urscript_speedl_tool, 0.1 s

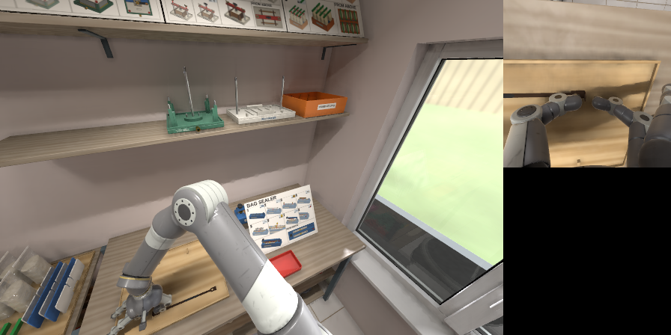R -406 859 264, -12 99 -4, -92 -13 -37, 16, tips 0 -21 158, 30 125 157, 0 18 160, -30 125 157. Base. Camera 885, 0 53 85, 100 0 0

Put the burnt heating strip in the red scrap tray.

speedl(in_tool([-0.001, -0.005, 0.042, 0.00, 0.00, 0.00]), a=5)
rq_move(229)
set_thumb([0.000, 0.000, 0.000])
set_index([0.000, 0.000, 0.000])
set_middle([0.000, 0.000, 0.000])
set_ring([0.000, 0.000, 0.000])
set_base([0.000, 0.000, 0.00])
